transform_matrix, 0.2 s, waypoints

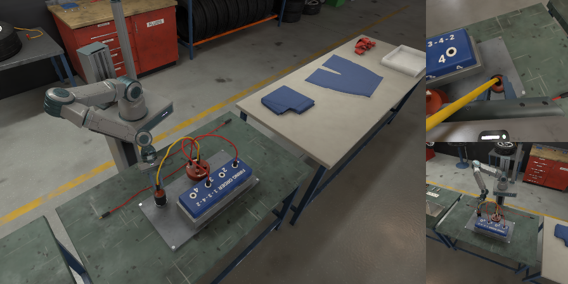R 487 -279 164, 50 -30 -81, -50 -87 1, 24. Base. Camera 1025 -707 1117, -36 60 -71, 84 55 4
matrix: 0.707 -0.500 0.501 0.487 -0.403 -0.866 -0.297 -0.279 0.582 0.008 -0.813 0.164; gripper: 0.024
base: 0.000 0.000 0.000

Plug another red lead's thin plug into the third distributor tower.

matrix: 0.707 -0.500 0.500 0.478 -0.403 -0.866 -0.296 -0.274 0.582 0.008 -0.813 0.175
base: 0.000 0.000 -0.001
